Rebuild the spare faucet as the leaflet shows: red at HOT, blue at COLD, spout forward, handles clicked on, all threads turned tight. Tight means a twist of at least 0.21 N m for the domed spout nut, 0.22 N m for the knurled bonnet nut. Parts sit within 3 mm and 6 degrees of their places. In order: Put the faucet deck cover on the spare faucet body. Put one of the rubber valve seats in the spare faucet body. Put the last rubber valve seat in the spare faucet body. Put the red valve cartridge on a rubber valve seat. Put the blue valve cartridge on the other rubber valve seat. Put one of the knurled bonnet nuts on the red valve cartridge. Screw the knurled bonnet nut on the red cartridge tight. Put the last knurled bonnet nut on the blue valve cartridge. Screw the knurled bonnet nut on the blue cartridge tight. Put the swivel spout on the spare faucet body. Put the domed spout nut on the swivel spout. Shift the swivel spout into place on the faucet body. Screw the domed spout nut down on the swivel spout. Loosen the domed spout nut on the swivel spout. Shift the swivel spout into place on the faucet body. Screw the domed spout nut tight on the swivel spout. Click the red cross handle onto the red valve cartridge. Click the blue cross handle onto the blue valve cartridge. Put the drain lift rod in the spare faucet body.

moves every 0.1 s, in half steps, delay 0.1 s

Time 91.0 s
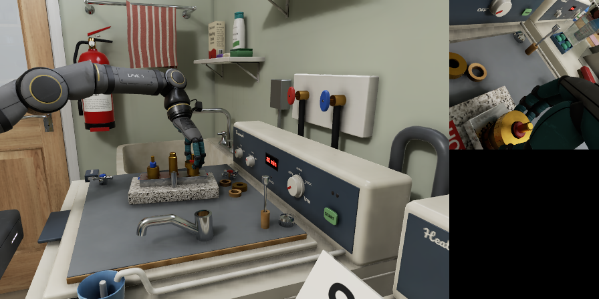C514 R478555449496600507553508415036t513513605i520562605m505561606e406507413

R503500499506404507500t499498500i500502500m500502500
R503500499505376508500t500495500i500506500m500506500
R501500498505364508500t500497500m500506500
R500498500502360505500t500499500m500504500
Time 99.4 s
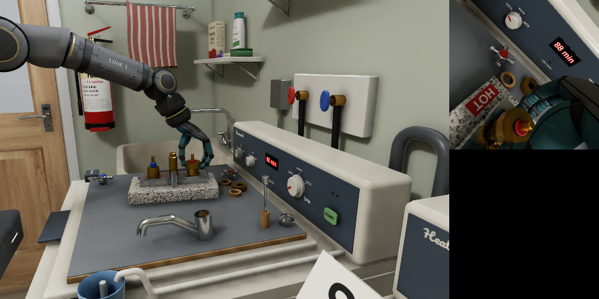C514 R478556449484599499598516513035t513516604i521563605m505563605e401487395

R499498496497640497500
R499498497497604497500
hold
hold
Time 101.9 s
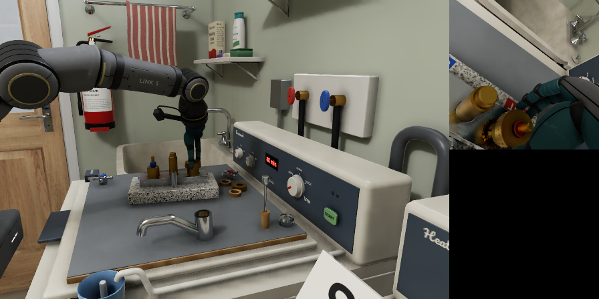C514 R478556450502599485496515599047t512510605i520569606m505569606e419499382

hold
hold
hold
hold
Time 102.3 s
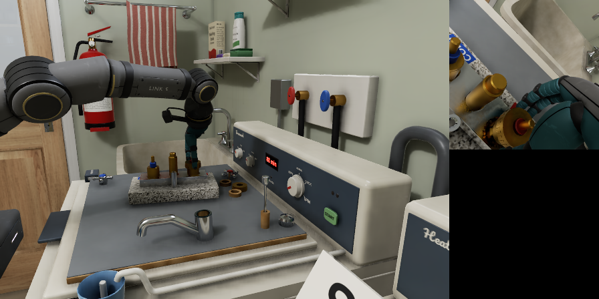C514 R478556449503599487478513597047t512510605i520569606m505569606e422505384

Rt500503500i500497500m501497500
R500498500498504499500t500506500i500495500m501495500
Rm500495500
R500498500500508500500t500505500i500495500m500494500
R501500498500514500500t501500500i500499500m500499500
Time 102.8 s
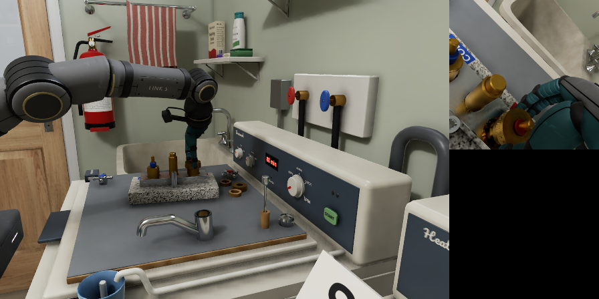C514 R478556449503599486480514597039t512514605i520565606m505565606e422505384

R501500498500528500500t501506499i499497499m500497499
R503498499500562500500t501512498i499495499m500495498
R503498499500598500500t501516497i499493499m500492498
R503498497500626500500t501515497i499493499
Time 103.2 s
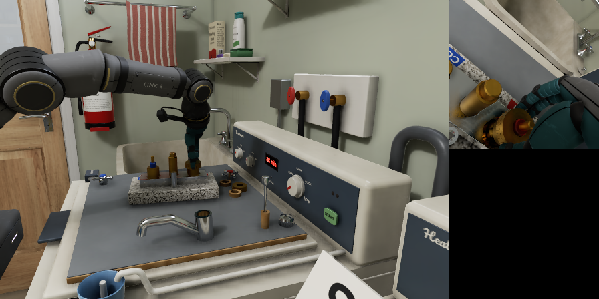C514 R478556449500599486500514599036t513515604i520564605m506564605e420501383

R503498497500640500500t501516497i499492499m499492498
R504498495503646499500
R502498494503646499500
R502498494501646498500t503516497
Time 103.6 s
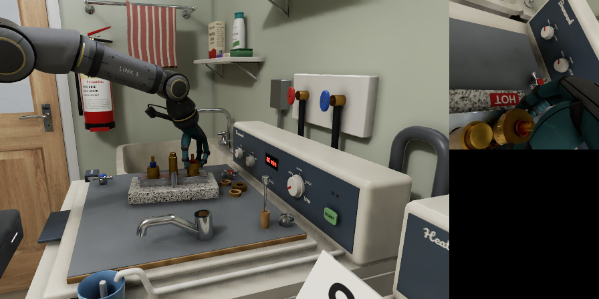C514 R478556449490599489567515573035t512515604i520563605m505563605e410489384

R502498494501646498500
R502498494499648497500
R502498494499648497500
R501496496497648497500
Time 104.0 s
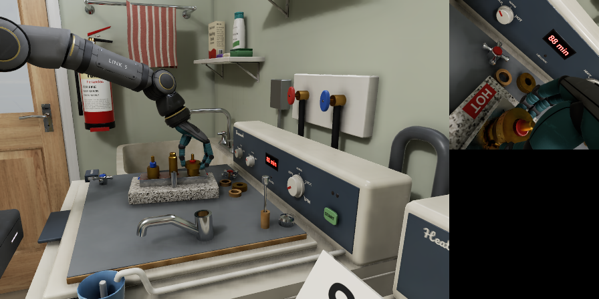C514 R478556449484599500599516503035t513515605i520563605m505563605e401486396

R499498496497640497500
R499498497497604497500
R499498497
hold
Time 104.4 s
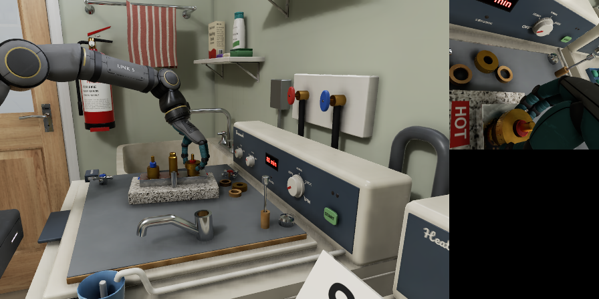C514 R478556449489599509578514439035t512515605i520562605m505562605e401495407

hold
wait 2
Rt501512498i499495499m501495499
R501498498500496500500t500504500i500498500m500498500
R501498498500488500500t500499500i500501500m500501500
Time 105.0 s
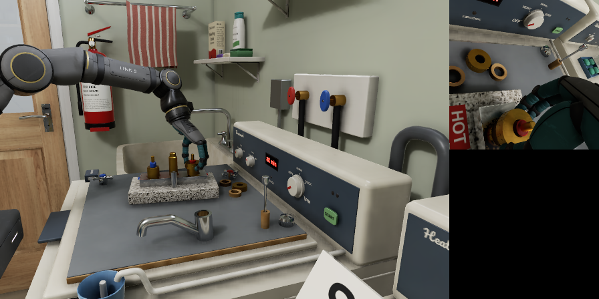C514 R478556449490599509574514434035t512515605i520563605m505563605e402498409

R503498499500472500500t500499500i500501500
R503498499499438502500t500499500i500502500m500502500
R503498499499400502500t500498500i500503500m500502500
R501498498500372500500t500496500i500505500m500505500
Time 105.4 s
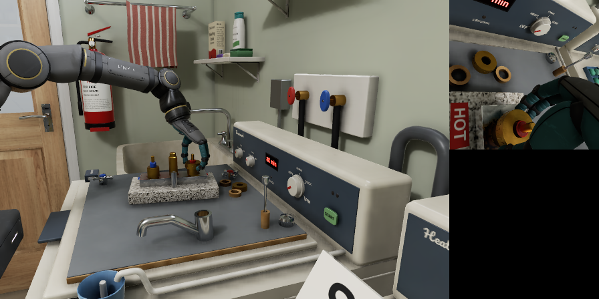C514 R478556449489599507582514445039t513512605i520564605m505564605e401495407

R500498500502358501500m500504500e503448416
R499498502503354499500t500498500
R499498502503354499500
R499496502503352499500t500501500
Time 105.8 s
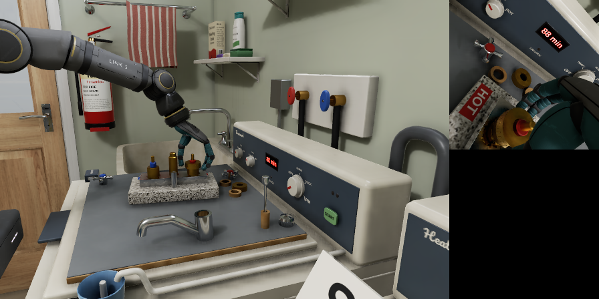C514 R478557449485599497598515513047t513509605i520569605m505568605e401487396

R499496502503352499500
R502494501503352499500
R502494501504352499500
R502494501504352501500m501500500
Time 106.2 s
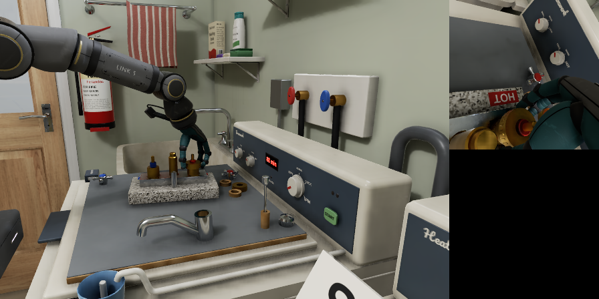C514 R477557449491599486559516579047t513510605i520569605m505569605e409489385

R501496498506358502500
R499498496506396502500
R500502494504440501500
hold
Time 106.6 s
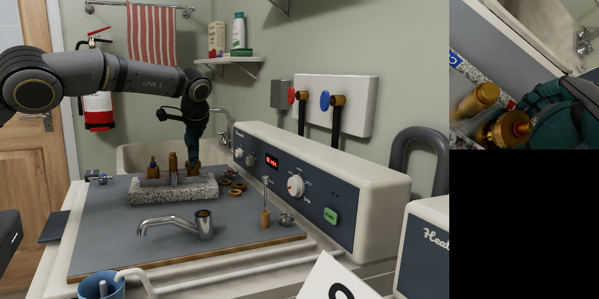C514 R478556450502599485489515598046t513510605i520569605m506569605e421502384

hold
hold
hold
R500498500500502500500t500502500i500497500m500497500
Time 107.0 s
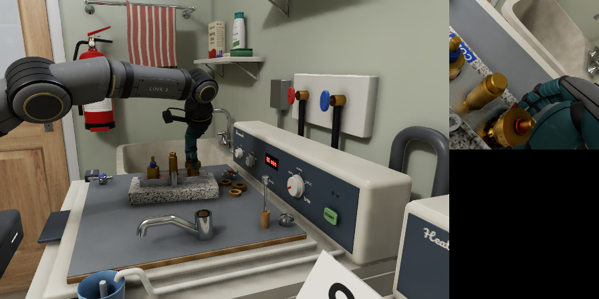C514 R478556449504599486478514597046t513510605i520569605m506569605e422505385

R500498500500504500500t500505500i500495500m500495500
R501498498500506500500m500495500
R501498498500508500500t500505500i500495500m500495500
R501498498500514500500t500501500i500494500m500497500
R501498498500528500500t500504499i499498499m500498499
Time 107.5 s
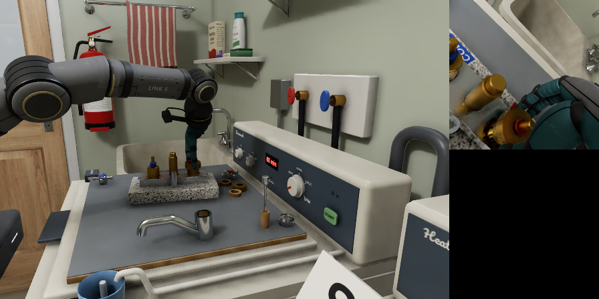C514 R478556449503599486481514597038t513514605i521565606m506564606e422505384

R501498496500562500500t501510498i499496499m499496498
R503500497500600500500t502516497i499494499m499493498
R503498497500626500500i499493499
R503498497500640500500t502515497i499492499m500492498
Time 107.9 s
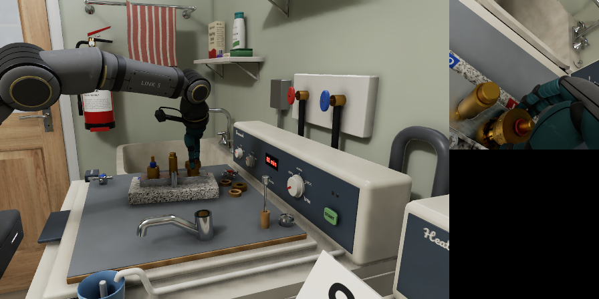C514 R478556449499599485508515599036t512515604i520564605m505563605e418498382

R502498494503644499500
R502498494503646499500
R502498494501646498500
R502498494501646498500
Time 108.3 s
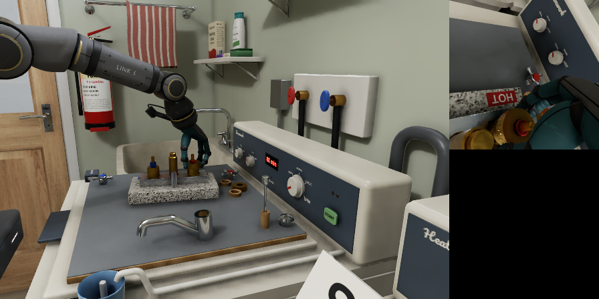C514 R478557449489599490574515566035t512516604i520563605m505563605e406487387

R501498496499648497500
R501498496499648497500
R501496496497648497500
R499496496497640497500
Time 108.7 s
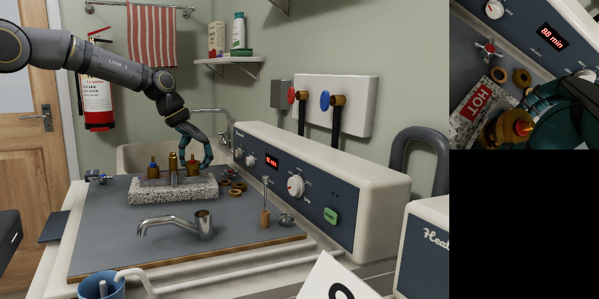C514 R478557449484599502599516493035t513515604i520563605m505563605e400488399

R499498497497604497500
hold
hold
hold
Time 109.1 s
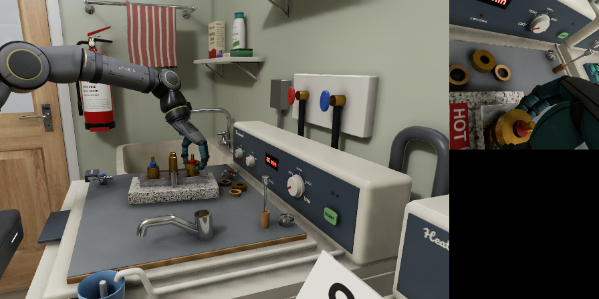C514 R478557449489599510576514437035t512514604i520562605m505562605e401497409

hold
hold
Rt502513498i499495499m500495499
R501498498499496502500t501504500i500498500m500498500
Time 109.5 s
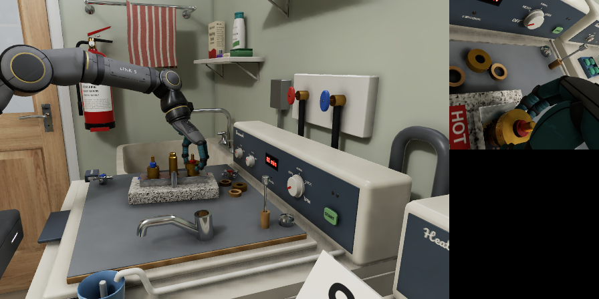C514 R478557449490599509574514434035t512515604i520562605m505562605e402498409

R501498498499486502500t500499500i500501500m500501500
R501498498500472500500t500499500i500501500
R503498499500438500500t500498500i500502500m500502500e488458464
R502498501500400500500t500498500i500502500m500503500
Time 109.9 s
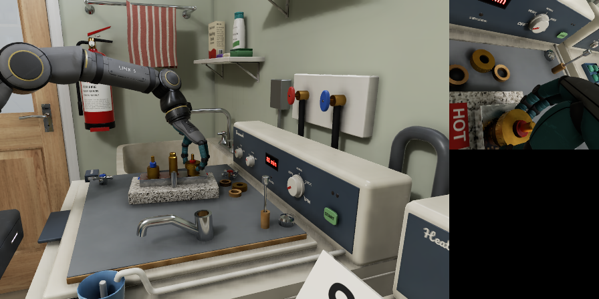C514 R478557449489599508580514441039t512512605i520564605m505564605e401497409

R500498500500372500500t499496500i500504500m500504500
R499498502500360500500
R499498502502354501500t500499500i500503500m500502500
R499498502503352499500
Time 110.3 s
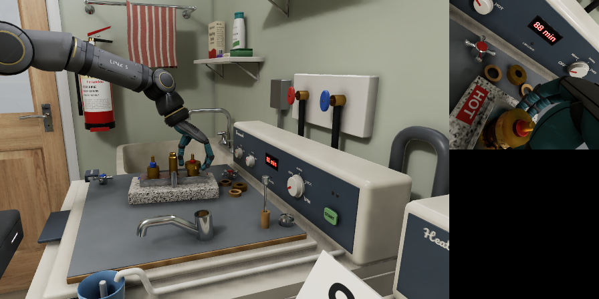C514 R478557449485599499599515503046t512509605i520568605m505567605e400488399

R500498500503352499500m500501500
R500496500503352499500
R502494501503352499500
R502494501504352499500
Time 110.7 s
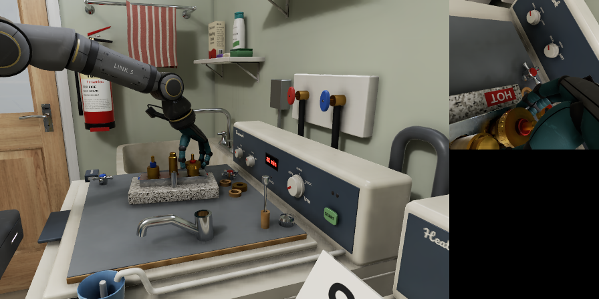C514 R478557449490599487567516573047t512510605i520569605m505568605e406487387

R500494500506352502500
R501496498506360502500
R499498496504396501500
R499500496504440501500
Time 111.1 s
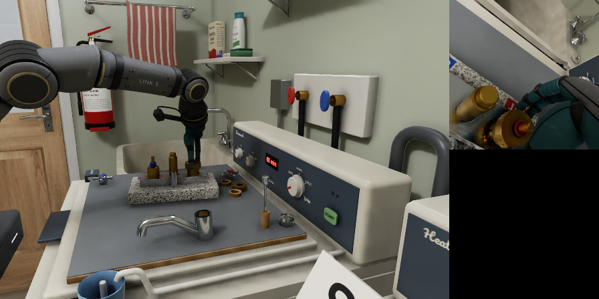C514 R478556450501599485496515599047t512510605i520569605m505568605e418499383

hold
R499500497
hold
hold
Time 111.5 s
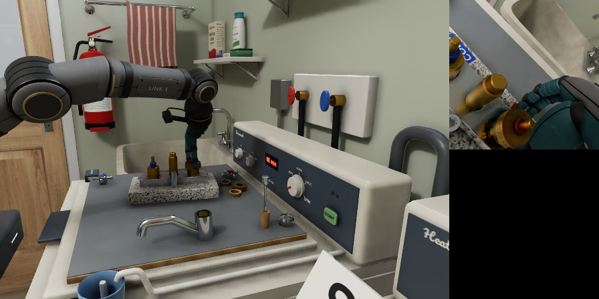C514 R478556449504599487478514597047t512510605i520569605m505568605e422505385

R501500498499502502500t501503500i500497500m500497500
R501500498500504500500t501505500i500495500m500495500
R500500500500506500500i500495500m500495500
R500498500500508500500t500505500i500495500m500495500
R501498498500514500500t500504500i499500500m500498500
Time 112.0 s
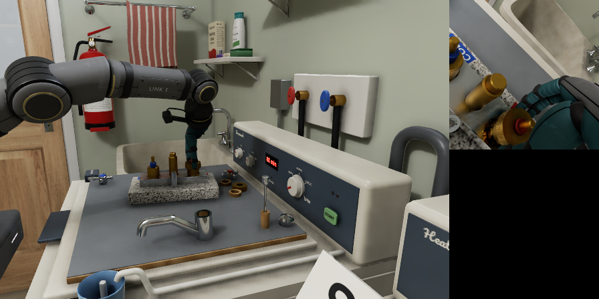C514 R478556449503599487480514597039t513513605i520565606m505565605e422505385

R501498498500526500500t500502500i500498500
R501498498500562500500t501508499i499496499m500497499
R503500499500598500500t502514497i499492498m500493498
R501500496500626500500t502515497
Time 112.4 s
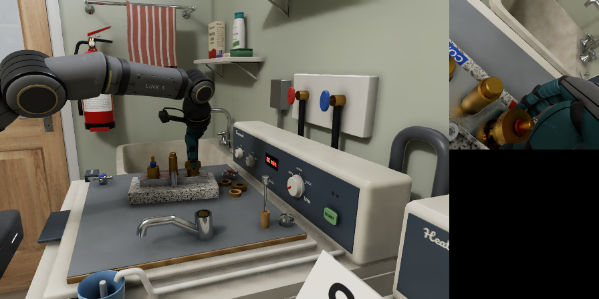C514 R478556449501599486493514599037t512514605i520564605m505564605e420501383

R501498496500640500500t502516497i499491499m500492498
R502498494501646498500
R502498494501646498500
R502498494501646498500
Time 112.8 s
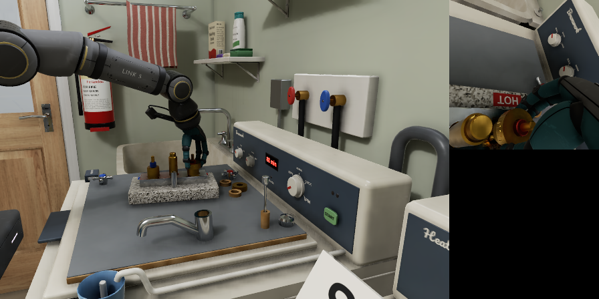C514 R478557449491599488559515579035t511515604i520563605m506563605e409489385

R502498494501646498500
R499498496501648498500e467514578
R499498496499648496500
R499498496497648497500
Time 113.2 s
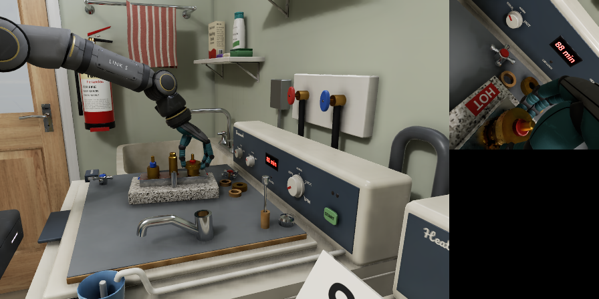C514 R478557449484599499598516513035t512515605i520563605m506563605e400487396

R499498497497640497500
R499498497497604497500
Rt504516497i499493499
R498498499498526499500
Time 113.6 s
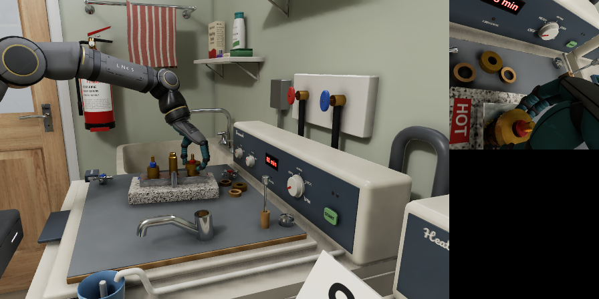C514 R478557449488599509581515443035t511515605i520562605m506562605e401495407

R500498500
hold
hold
hold
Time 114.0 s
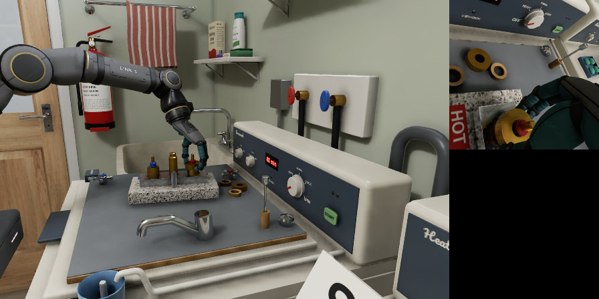C514 R478557449490599509574514434035t513515605i520563606m506562605e402498409

R501498498500498500500t502513498i500494499m499495499
R503498499500494500500t501504500i500498500m500498500
R502498501500486500500t500499500i500501500m500501500
R502498501500472500500t500499500i500501500
R502498501499438502500t500499500i500502500m500502500
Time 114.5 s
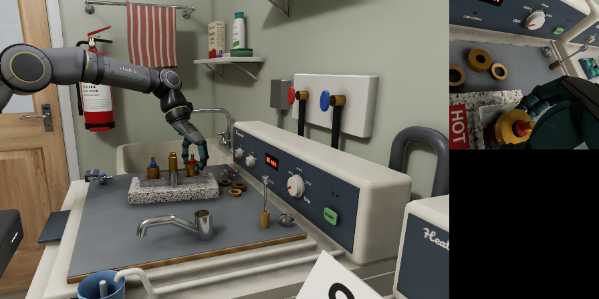C514 R478557449490599509576514436037t512513605i520563606m505563605e402497409

R502500501499400502500t500498500i500503500m500503500
R500500500500372500500t500496500i500505500m500505500
R500498500500360500500
R498498499501354498500t500498500
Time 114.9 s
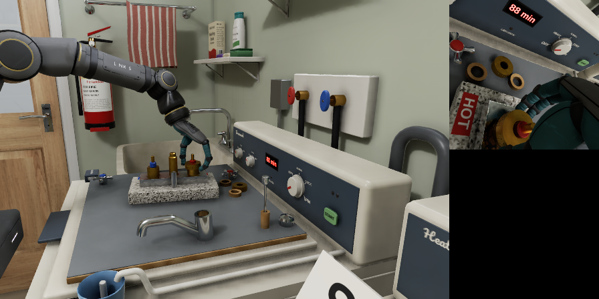C514 R478557449486599503595515474043t512511605i520567606m505566605e400490403

R500498500501352498500
R500498500503352499500t500501500
R499496502503352499500
R501494503504352499500
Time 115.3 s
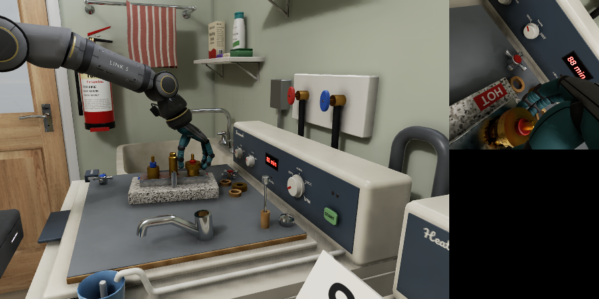C514 R478557449487599491585515550047t512509605i520569606m505569605e404486390

R502494501504352501500
R501494498504352501500
R501496496504360501500
R499498496506396502500
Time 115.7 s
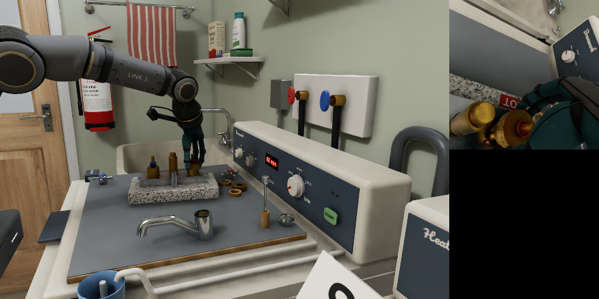C514 R478557450497599484523516596047t512510605i520569606m505569605e415495383

hold
hold
R499500497
hold
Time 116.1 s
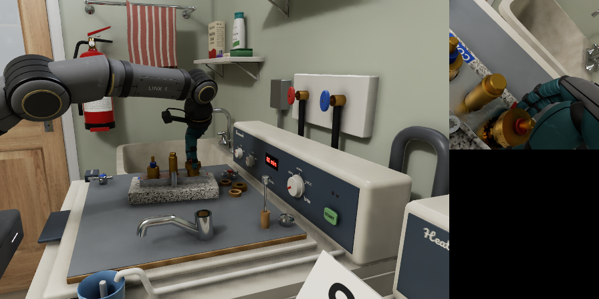C514 R478557449503599487479514597047t512510605i520569606m505569605e422505384

hold
Rt500502500i500497500m500497500
R500500500498502499500t500505500i500495500m500495500
R500500500498504499500m500495500
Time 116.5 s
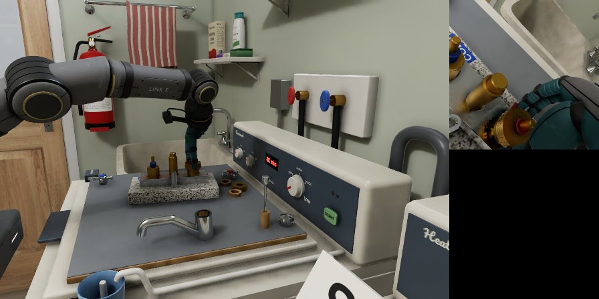C514 R478557449503599487479513597044t513511605i520568606m505567605e422505385

R500498500500508500500t500504500i500495500m500495500
R501498498500514500500t500505500i500494500m500495500
R501498496500528500500t500503499i500498499m500499499
R501498496500562500500t501508498i499497499m500497499
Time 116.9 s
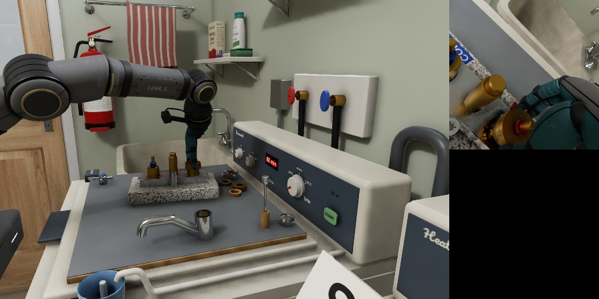C514 R478557449503599486483514598037t512514605i521563606m505563606e421504384

R503498497500600500500t502514497i499494499m500494498
R503498497500628500500t502516497i499492499m500493498
R503498497501640498500i499491499m500492498
R501498496501644498500
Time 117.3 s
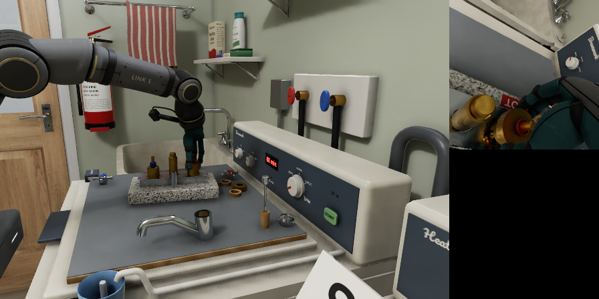C514 R478557449495599486534515593035t512515604i521563605m505563605e415495382

R502498494503646499500
R502498494503646499500t503516497e437476567
R502496494501646498500
R502496494499648497500
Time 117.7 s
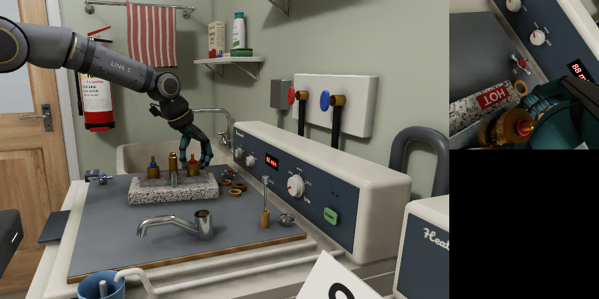C514 R478557449486599494590515541035t512516604i521563606m506563605e404486390

R501496496497648497500
R501496496497648497500
R499498497497640497500
R499498497497602497500
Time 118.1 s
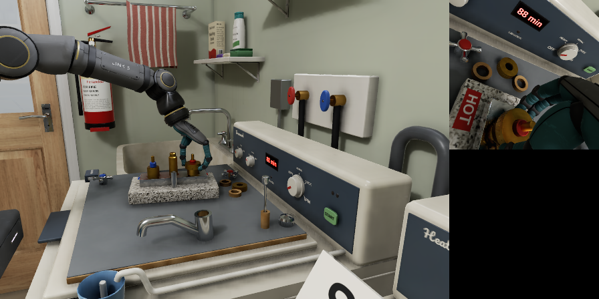C514 R478557449486599506592516464035t513515605i521562606m506562605e400490402

R499498497497560497500
R499498497498526499500
hold
hold
